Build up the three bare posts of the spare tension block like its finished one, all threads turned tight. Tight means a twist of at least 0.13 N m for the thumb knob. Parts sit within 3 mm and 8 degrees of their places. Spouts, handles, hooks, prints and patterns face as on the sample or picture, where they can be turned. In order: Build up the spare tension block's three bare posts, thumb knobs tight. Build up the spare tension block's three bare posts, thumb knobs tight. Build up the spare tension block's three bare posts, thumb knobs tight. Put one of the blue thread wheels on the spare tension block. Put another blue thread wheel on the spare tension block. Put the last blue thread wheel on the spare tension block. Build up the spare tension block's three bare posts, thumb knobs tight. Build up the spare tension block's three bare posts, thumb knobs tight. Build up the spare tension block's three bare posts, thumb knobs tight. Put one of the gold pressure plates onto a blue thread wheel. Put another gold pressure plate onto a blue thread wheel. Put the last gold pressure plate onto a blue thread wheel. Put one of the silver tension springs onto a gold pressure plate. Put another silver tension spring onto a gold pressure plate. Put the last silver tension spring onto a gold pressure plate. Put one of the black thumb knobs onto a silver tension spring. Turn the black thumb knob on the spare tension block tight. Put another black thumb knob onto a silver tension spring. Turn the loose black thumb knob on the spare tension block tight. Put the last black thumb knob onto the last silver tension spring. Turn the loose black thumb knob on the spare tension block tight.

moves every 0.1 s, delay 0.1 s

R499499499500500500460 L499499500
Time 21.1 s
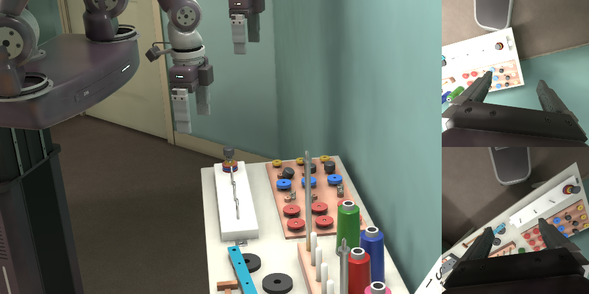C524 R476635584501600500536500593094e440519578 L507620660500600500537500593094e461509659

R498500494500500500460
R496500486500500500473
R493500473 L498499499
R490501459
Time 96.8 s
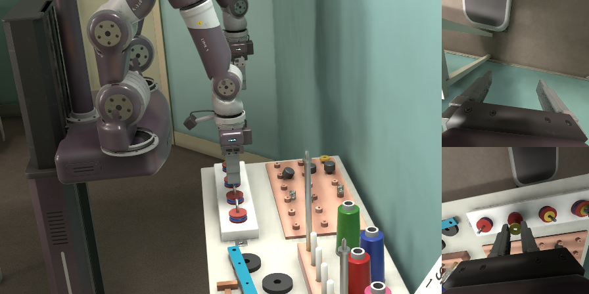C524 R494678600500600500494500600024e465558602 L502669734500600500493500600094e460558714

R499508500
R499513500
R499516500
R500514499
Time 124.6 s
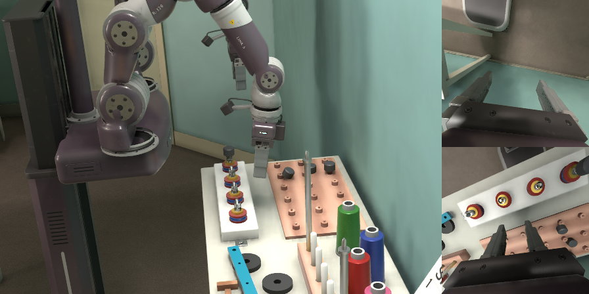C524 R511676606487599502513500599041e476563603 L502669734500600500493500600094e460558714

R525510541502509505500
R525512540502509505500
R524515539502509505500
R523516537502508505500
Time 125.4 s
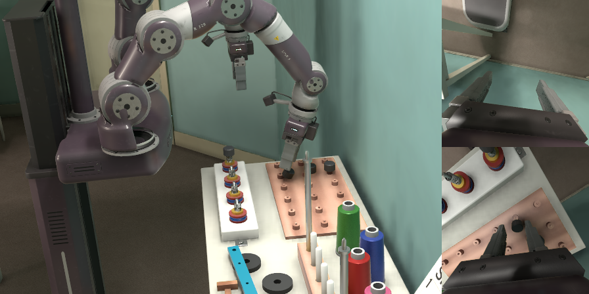C524 R528687634474596509533501594041e496581618 L502669735500600500493500600094e460558714

hold
hold
R499509499
R499518499
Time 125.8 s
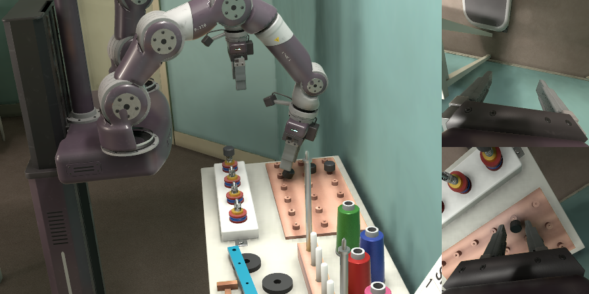C524 R528688635474596509534500594041e497582618 L502669734500600500493500600094e460558714

R499517499500501500500
R499510499
R499505500500500499500
hold
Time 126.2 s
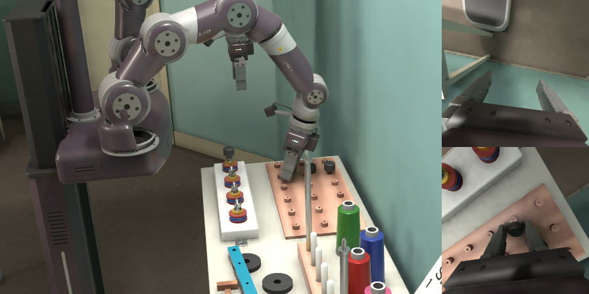C524 R528694635474596509534500594041e499586619 L502669734500600500493500600094e460558714

hold
R499499499500500500480
hold
hold
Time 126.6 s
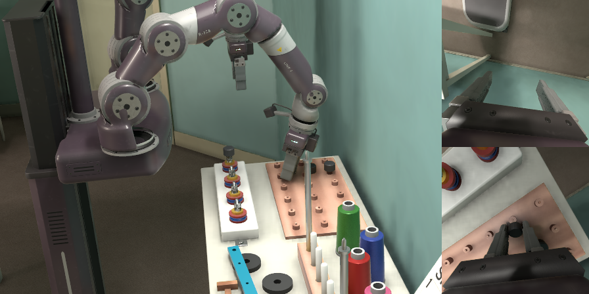C524 R528695635474596509534500594025e499586619 L502669734500600500493500600094e460558714

hold
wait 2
R498491499
R495482498499501499500
R485475495497503495500
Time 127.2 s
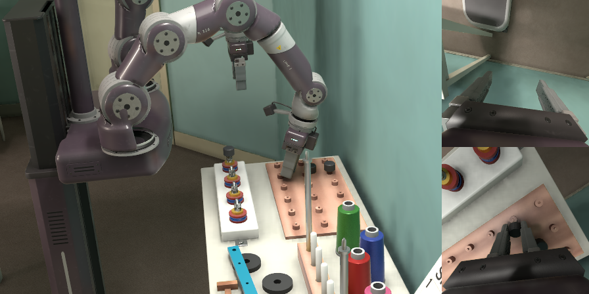C524 R528692634475596509534500594025e499585618 L502669734500600500493500600094e460558714

R474472491495505491500
R466474488493507489500
R462478487493508489500
R462482486493508488500
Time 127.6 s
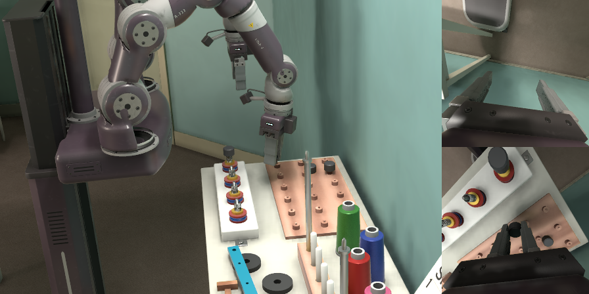C524 R516682630490599504542501591025e485570617 L501669734500600500493500600094e460558714

R462485486492508488500
R461489486492508488500
R463493487492507489500
R471500490494506491500e473495499
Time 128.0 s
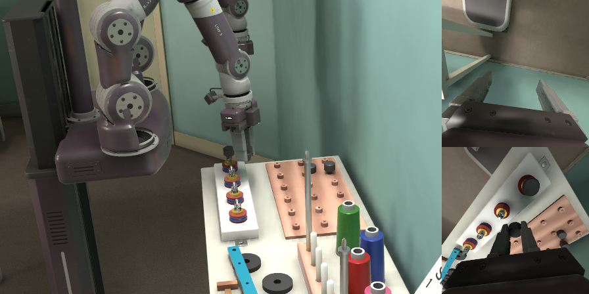C524 R500676624509599494553501585025e465559615 L502669734500600500493500600094e460558714

R481505493497504494500e488499500
R491504496e496500500
R497501499
hold
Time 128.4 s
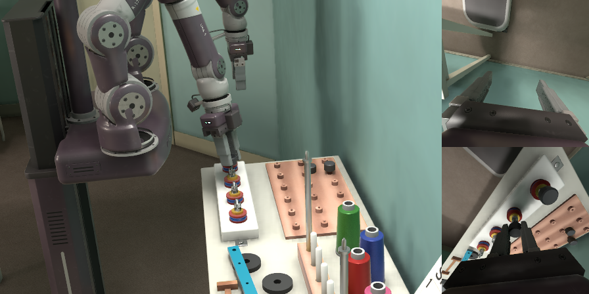C524 R494677621516598489557499582025e457558614 L502669734500600500493500600094e460558714

hold
R499502499
R499504499
R499506500
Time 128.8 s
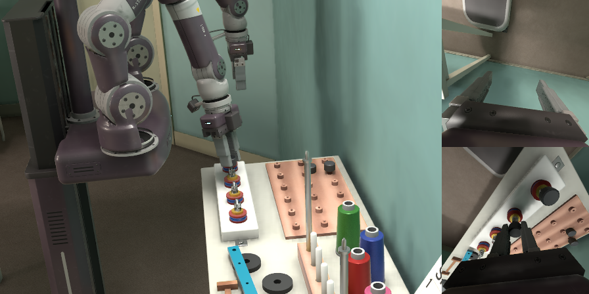C524 R493678621516598489557500582025e458559614 L502669734500600500493500600094e460558714

R499507500e506505504
Re505503503
R499502500
R499502500500500500500
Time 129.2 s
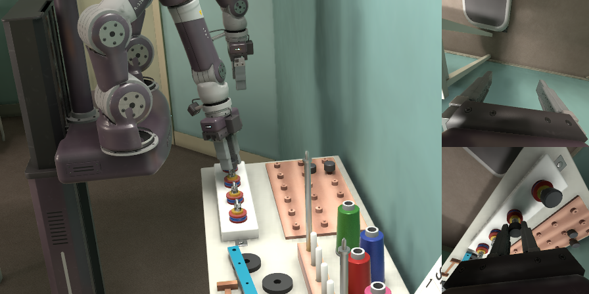C524 R494680621516598489557500582025e459560615 L502669734500600500493500600094e461558714

hold
hold
R499502500500500500510
hold
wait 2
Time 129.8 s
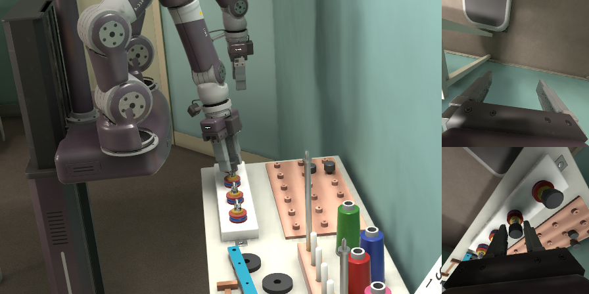C524 R493680621516598489557500582035e459560615 L502669734500600500493500600094e461558714

R499499499501500501500
R499498499503500504500
R499498500506500508500
R500499500507500510500e528493498 Le500501500
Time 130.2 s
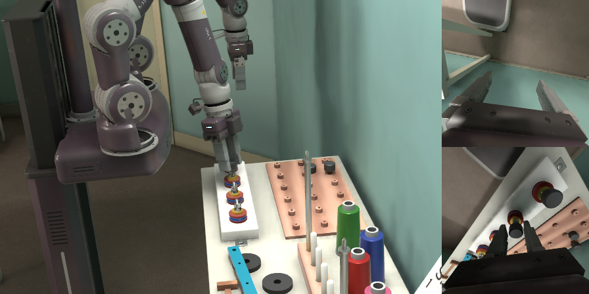C524 R493680621512599492557500582035e462559616 L501669734500600500493500600094e460558714

R501500500507500509500
R500500500505500505500
R498500500502500502500
hold
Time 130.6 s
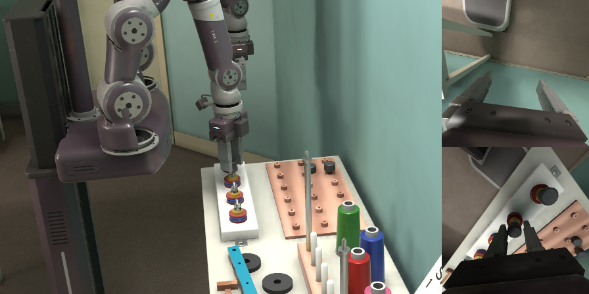C524 R494680622501600500557500582035e471557615 L502669734500600500493500600094e460558714

hold
R500499499500479500500e497501499
R500500499500457500500
R499500500500450500500
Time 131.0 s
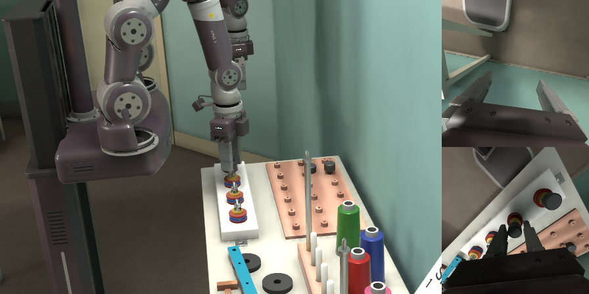C524 R494680622500600500538500592035e470557614 L502669734500600500493500600094e460558714

R499499500500449500500
R499499499500449500500
R499499499501449500500
R499500500500449501500
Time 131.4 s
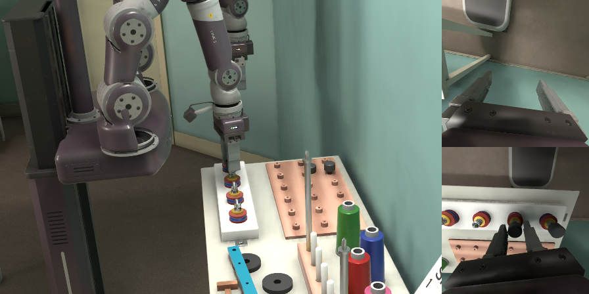C524 R494680622501600500463501593035e470558614 L502669734500600500493500600094e460558713

R499500500500449500500
R499499499500450500500
R499499499500450500500
R499499500500449500500
